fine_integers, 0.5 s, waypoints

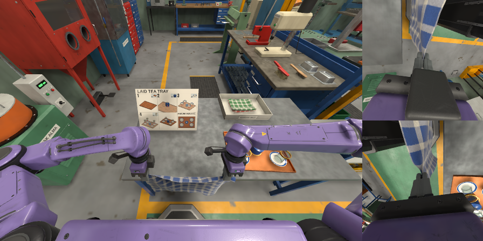R 270 -185 1015, -29 0 -96, 96 0 -29, 3. L 270 147 1010, -29 0 -96, -96 0 29, 6. Base. Head 0 50. Camera 127 0 1542, 64 0 -77, 0 -100 0
26996,-18546,101523,-20636,-20665,3106,272,26953,14714,100990,20649,-20613,-3074,575,0,0,0,24,8721

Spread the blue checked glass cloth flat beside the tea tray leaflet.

29803,-18529,93730,-20188,-20258,3693,505,29773,14724,93153,20266,-20228,-3717,16,-8,0,2,27,8721
